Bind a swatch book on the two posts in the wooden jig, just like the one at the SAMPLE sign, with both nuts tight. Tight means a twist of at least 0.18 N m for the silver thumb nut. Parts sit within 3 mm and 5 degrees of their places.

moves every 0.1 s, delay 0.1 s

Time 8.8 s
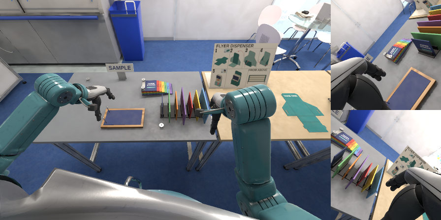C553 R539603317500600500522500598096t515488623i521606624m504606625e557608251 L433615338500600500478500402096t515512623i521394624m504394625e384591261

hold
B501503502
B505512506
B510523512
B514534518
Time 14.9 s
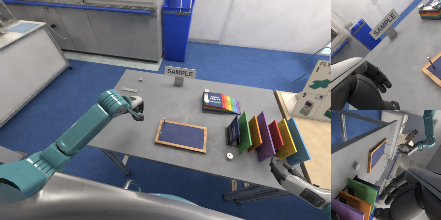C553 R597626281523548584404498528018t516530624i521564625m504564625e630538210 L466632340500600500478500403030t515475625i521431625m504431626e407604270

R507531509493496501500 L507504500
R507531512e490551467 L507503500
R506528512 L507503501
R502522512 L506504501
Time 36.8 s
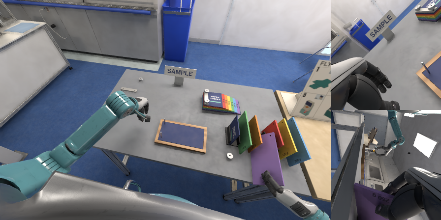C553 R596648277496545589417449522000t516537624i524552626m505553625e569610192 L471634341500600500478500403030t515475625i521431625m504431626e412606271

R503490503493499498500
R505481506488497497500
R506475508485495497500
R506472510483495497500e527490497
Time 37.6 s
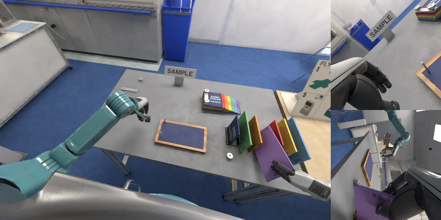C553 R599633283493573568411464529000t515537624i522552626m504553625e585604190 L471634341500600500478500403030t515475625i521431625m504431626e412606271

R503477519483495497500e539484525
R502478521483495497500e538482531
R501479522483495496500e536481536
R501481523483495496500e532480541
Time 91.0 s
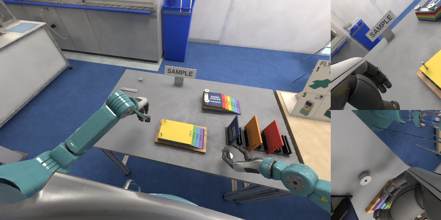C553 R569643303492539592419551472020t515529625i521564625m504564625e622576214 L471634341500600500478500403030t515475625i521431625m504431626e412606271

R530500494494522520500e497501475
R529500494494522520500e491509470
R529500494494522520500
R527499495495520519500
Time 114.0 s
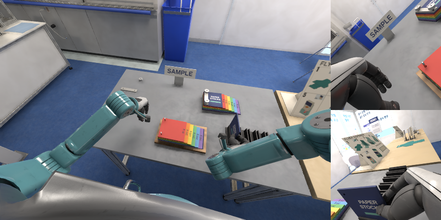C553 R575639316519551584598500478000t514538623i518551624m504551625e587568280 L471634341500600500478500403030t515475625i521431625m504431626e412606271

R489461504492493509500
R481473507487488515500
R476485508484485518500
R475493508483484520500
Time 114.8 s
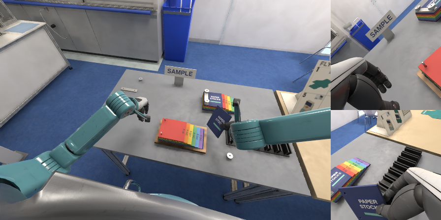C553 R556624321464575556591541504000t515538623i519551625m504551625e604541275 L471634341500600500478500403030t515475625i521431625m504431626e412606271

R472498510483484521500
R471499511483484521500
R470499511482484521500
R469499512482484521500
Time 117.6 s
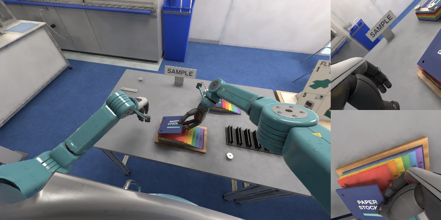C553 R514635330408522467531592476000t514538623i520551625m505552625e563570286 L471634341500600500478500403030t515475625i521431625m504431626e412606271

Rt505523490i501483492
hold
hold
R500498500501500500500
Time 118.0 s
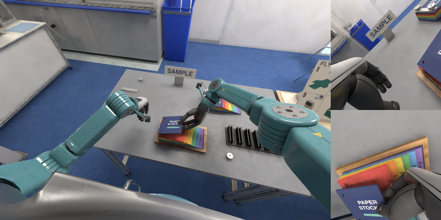C553 R514635330408522467531592476000t515538623i520551625m505552625e563570286 L471634341500600500478500403030t515475625i521431625m504431626e412606271

R500495500503500499500
R500496501505500499500
R500499501507500499500
R499502500508500499500
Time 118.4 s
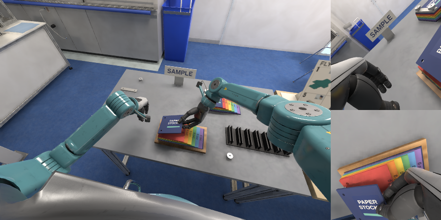C553 R514634330409525468532593481000t515538623i521551625m505551625e568568286 L470634341500600500478500403030t515475625i521431625m504431626e412606271

R500501500509500499500
R500501500508501499500
R500500501507501499500
R500500500504500500500
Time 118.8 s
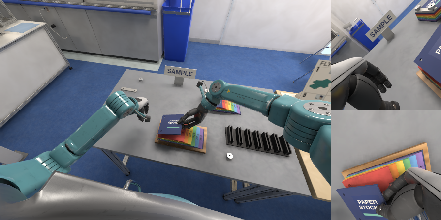C553 R514635330409530472533594492000t515538623i521551625m505551624e576566285 L470634341500600500478500403030t515475625i521431625m504431626e412606271

R500500500
hold
hold
R500503499500501501500
R500505499501501502500
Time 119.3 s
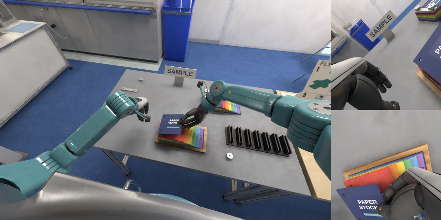C553 R514635330409531472533594494000t515538623i521551625m505551624e578565285 L471634341500600500478500403030t515475625i521431625m504431626e412606271

R501505499
R501504500500500501500
R500504500
R499505500t505523490i499484492m499492496
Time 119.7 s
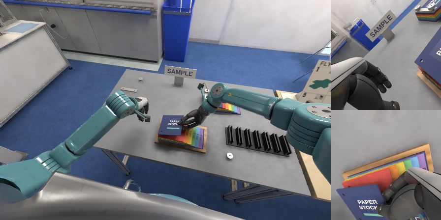C553 R514637330408529473531595494000t515538623i521551625m505551624e578567284 L471634341500600500478500403030t515475625i521431625m504431626e412606271

R500506500
R500506500
R500504500m501494497
hold
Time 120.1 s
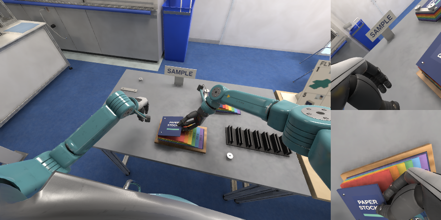C553 R514639330408529473531595494000t515538623i520551625m503551625e577569284 L471634341500600500478500403030t515475625i521431625m504431626e412606271

hold
hold
R500500500498499492500t503512496i500491497m500497499
R500501500495498484500t499500500i500499500m499500500
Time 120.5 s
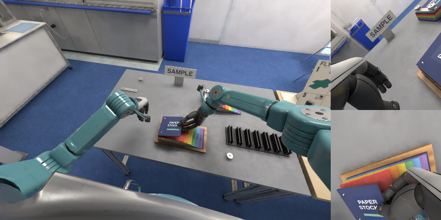C553 R514640330408530473532594494000t515538623i520551625m504552625e577569284 L471634341500600500478500403030t515475625i521431625m504431626e412606271

R505501500494499483500t500499500i500501500m500501500
R511502498496499487500t500498499i500502499m500501499
R518504496498499493500t501499499i500503499m500501499
R520504495499500499500t500502500i499500500m500499499
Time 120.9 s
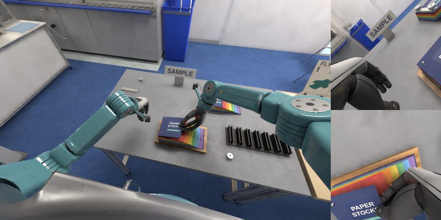C553 R517641329417546469552585489003t514535623i520553625m504554625e571565287 L471634341500600500478500403030t515475625i521431625m504431626e412606271

R516501495499506504500t500496500i499506500m500506500
R511498496499512509500t500489501i500513501m500513501
R509497495497522515500t500483501i501518501m500518501e540505482
R509497494495531519500i502516501m500516501
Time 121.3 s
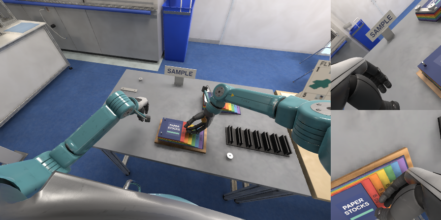C553 R523641328410539479543589482017t515530624i519561625m504562625e580565284 L471634341500600500478500403030t515475625i521431625m504431626e412606271

R509497492490538522500t500493500m500509500
R507497492486543524500
R506497492482545525500
R505497492479545525500
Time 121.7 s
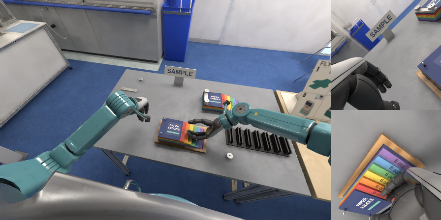C553 R526639327405509530495590456039t515520624i521574626m504574625e599571270 L470634341500600500478500403030t515475625i521431625m504431626e412606271

R505497492476543525500
R505496491474542525500
R505495491471540524500
R505494492470538524500
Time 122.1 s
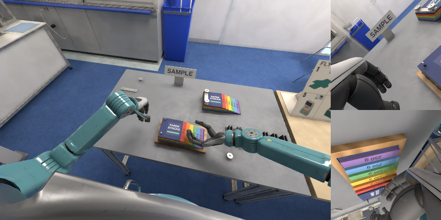C553 R529637325440501580436559451039t515520624i521574626m504574625e608581252 L470634341500600500478500403030t515475625i521431625m504431626e412606271

R505494494469536523500
R506494494469534522500
R506493495469531520500
R506492496469529519500
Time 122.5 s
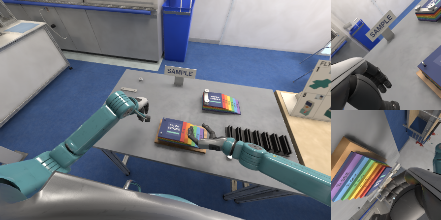C553 R533635323482530594403514478039t515520624i521574626m504574625e611586239 L471634341500600500478500403030t515475625i521431625m504431626e412606271

R506492499469528517500
R506493499469526516500e498502500
R505494501469525515500e496502506
R504496501469524514500e495500512
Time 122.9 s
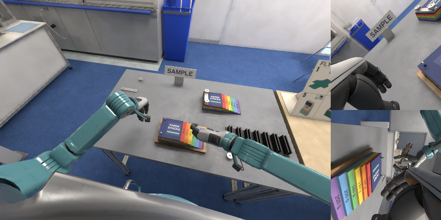C553 R537634321505568573402487518039t515520624i521574626m504574625e612586237 L471634341500600500478500403030t515475625i521431625m504431626e412606271

R504496503469524513500
R504496503468523513500
R504497503469522512500
R505497503472520510500
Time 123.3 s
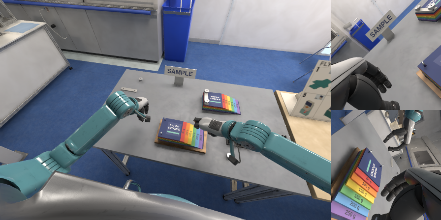C553 R539633321507595532418487556039t515520624i521574626m504574625e609586244 L471634341500600500478500403030t515475625i521431625m504431626e412606271

R505497502477516507500
R504498500483511505500
R503499500491506503500
hold
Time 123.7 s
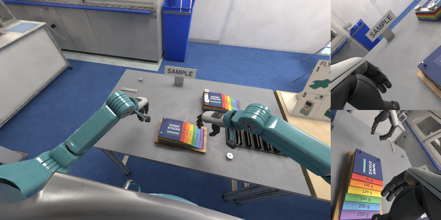C553 R540632320500600501433500574039t515520624i521574626m504574625e607584250 L471634341500600500478500403030t515475625i521431625m504431626e412606271

hold
R500500500500500500500
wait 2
B500503494
B499508483
B498514471
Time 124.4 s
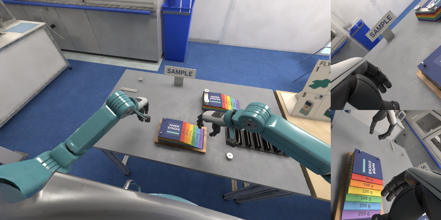C553 R540632320500600500434500575039t515520624i521574626m504574625e606584251 L470634341500600500478500403030t515475625i521431625m504431626e411606271

R499500500 B497519460
B497524451
B497528442
B498532435
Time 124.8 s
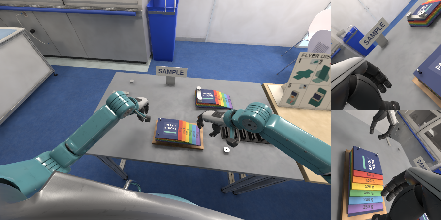C553 R540632320500600500434500575039t515520624i521574626m504574625e607584251 L470634341500600500478500403030t515475625i521431625m504431626e412606271

B497535429
B497536425
B497537423
B497537424
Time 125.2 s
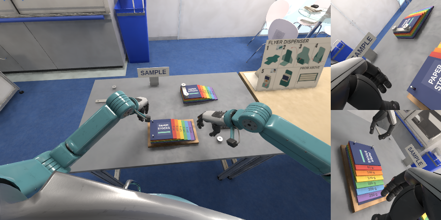C553 R540632320500600500434500575039t515520624i521574626m504574625e607584250 L471634341500600500478500403030t515475625i521431625m504431626e412606271

B497536426
B498534429
B498531435
B497527442
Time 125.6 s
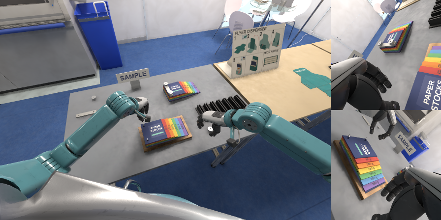C553 R540632320500600500434500575039t515520624i521574626m504574625e607584251 L471634341500600500478500403030t515475625i521431625m504431626e412606271

B497523451
B498519461
B499514472
B499508483
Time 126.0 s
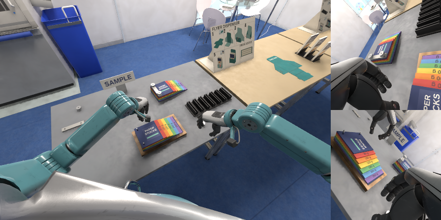C553 R540632320500600500434500575039t515520624i521574626m504574625e607584251 L471634341500600500478500403030t515475625i521431625m504431626e412606271

hold
hold
hold
hold
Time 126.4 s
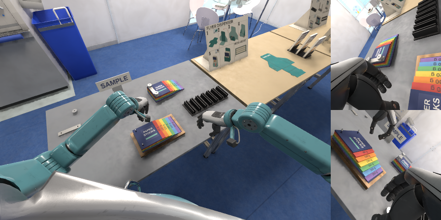C553 R540632320500600500434500575039t515520624i521574626m504574625e607584251 L471634341500600500478500403030t515475625i521431625m504431626e412606271

hold
hold
hold
Lt500501500i500499501m500500499
Lt500506501i500492502m500506496
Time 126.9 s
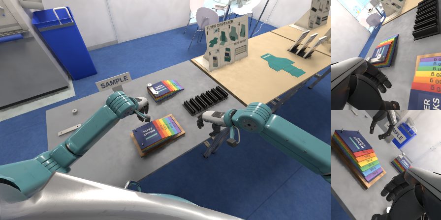C553 R540632320500600500434500575039t515520624i521574626m504574625e607584251 L471634341500600500478500403030t515475625i521431625m504431626e412606271

Lt500518501i498480502m500518483
Lt500529500i496473500m501525465
Lt500530498i495474497m502519456
Lt500522497i496481496m502509469
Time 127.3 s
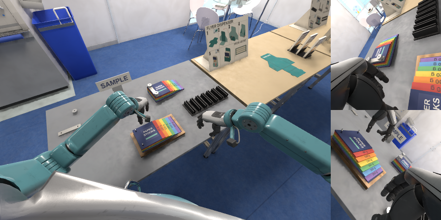C553 R540632320500600500434500575039t515520624i521574626m504574625e607584251 L471634341500600500478500403051t515496626i519408627m505453600e412606271

Lm501500484
Lm500499494
hold
Lt500499500i500502501m500500498
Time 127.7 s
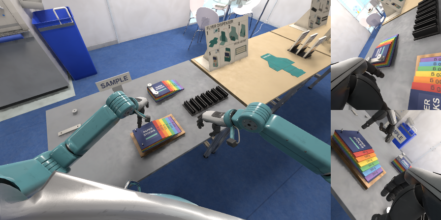C553 R540632320500600500434500575039t515520624i521574626m504574625e607584251 L471634341500600500478500403072t515512623i516394624m506456576e412606271

R498500502500498500500 L495501500500499500500t500494502i500512502
R494500504500496500500 L487502499500497500500t500489502i500518499
R489500507500493500500 L474505497500495500500t500486501
R486500508500491500500 L461507496500492500500t500488499i500510491
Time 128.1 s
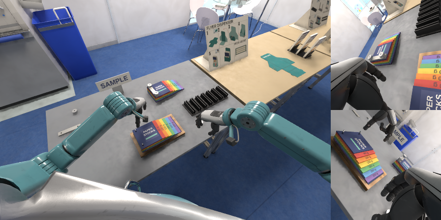C553 R538632321500600500431500572039t515520624i521574626m504574625e606584252 L467635341500600500480500402057t515505625i516409625m506456574e410605270

R483500511500488500500 L450509496500490500500t500491495i500510484
R480500513500486500500 L444510495500488500500t500491489i501511486
R476500515500484500500 L441511494500488500500t501489484i501510491
R474500517500482500500 L440510494500488500500t500490486i500503497
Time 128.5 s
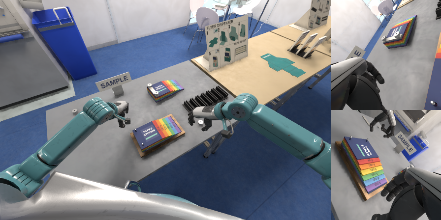C553 R531633326500600500419500558039t515520624i521574626m504574625e600584259 L445639339500600500496500400036t516490618i516423609m506456574e399603261

R473500518500481500500 L440510495500487500500t500490491i500503499
R472500518500481500500 L440511495500487501500t499499501i501504499m500500499
R474499517501482500500 L440511494500487501500t501492499i502512497m500500497
R477499516501484500500 L440511494500488501500t500499499i500501500m500501500
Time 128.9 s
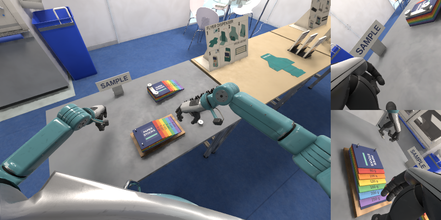C553 R519633334500600499406500533039t515520624i521574626m504574625e588582271 L420643337500600500514500401025t516482609i517428607m506456574e387597250

R480500513500486500500 L441511495500488500500t501492495i501505498m500500499e485485483
R483500511500489500500 L441510495500487500500t500501499i499494502m500500502e487487486
R487500509500491500500 L440510495500487501500
R490500507501493500500 L440510494500487501500t500503501
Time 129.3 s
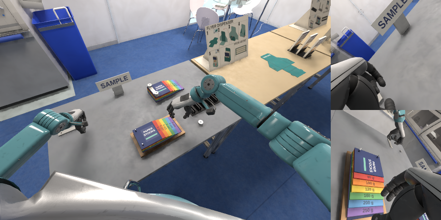C553 R511632339500600500401500515039t515520624i521574626m504574625e576579279 L395647334501600500532500405018t516477606i517431607m506456573e381590242

R493499504501496500500 L444510494500488501500
R497500502500498500500 L450509495500490500500
L461507497500492500500
L473505497500494501500
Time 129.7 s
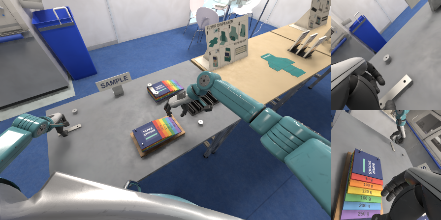C553 R509632341500600500400500509039t515520624i521574626m504574625e570577281 L372651332501600500547500411022t516479606i517428608m506456574e379587239

L485503498
L494501499
L499500500500499500500
hold
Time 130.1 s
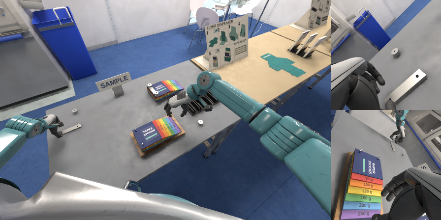C553 R509632341500600500400500509039t515520624i521574626m504574625e570577281 L366652332500600500550500413022t516479606i517428608m506456574e378587239

hold
L503502503
L507505508
L509510511500501500500
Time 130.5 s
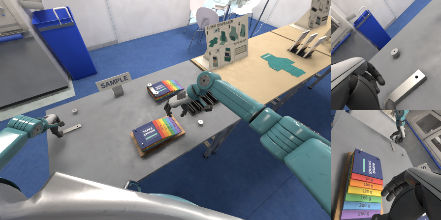C553 R509632341500600500400500509039t515520624i521574626m504574625e570577282 L367653333500600500551500414022t516479606i517428608m506456574e379587240

R500500500 L509515510
L506517507
L503517503
L500514500
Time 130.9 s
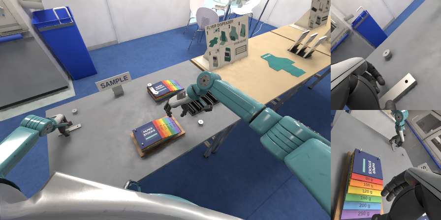C553 R509632340500600500400500509039t515520624i521574626m504574625e570577281 L370659336500600500550500413022t516479606i517428608m506456574e382591244

L500510500t500499500i500501500
L500505500t501494500i501506500
Lt501489500i501511500
Lt500498499i500502499m500500499
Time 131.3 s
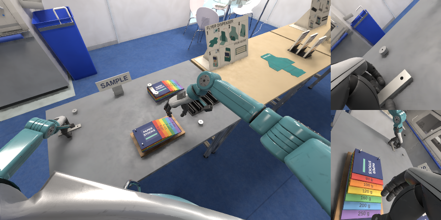C553 R509632340500600500400500509039t515520624i521574626m504574625e570577281 L370663336500600500550500413018t517476607i517431608m506456574e383593245

L500501500t500497499i500502499m500500497
Lt500497498i500503498
L500500500m500500497
Lt501496499i501504499m500500497
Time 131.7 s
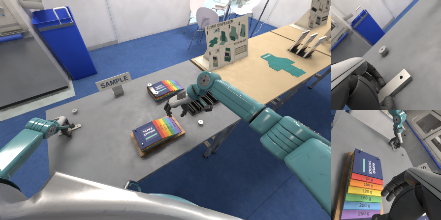C553 R509632340500600500400500509039t515520624i521574626m504574625e570577281 L370663336500600500550500413010t517470605i518436607m506456572e384593245

Lt501496499i501504499m500500497
Lm500500497
Lt500496499i500505499m500500497
L500494500t500495499m500500497
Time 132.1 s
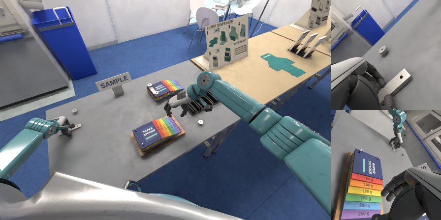C553 R509632340500600500400500509039t515520624i521574626m504574625e570577281 L370663336500600500550500413008t518470606i518436607m506456568e384593245

L500485500m500500497
L500472500t500494498i501506498m500500497e488486496
L500461500e484481495
L506457499500501500500
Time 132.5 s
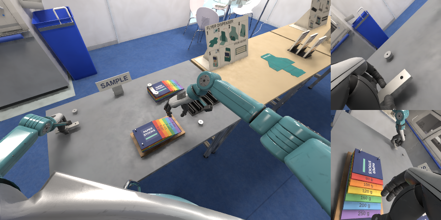C553 R509632341500600500400500509039t515520624i521574626m504574625e570577281 L370655336500600500550500413008t517470606i518437608m506456564e381591244

L517459497500502500500m500499499
L533470494500504500500
L550484491499507500500
L561494489499508500500
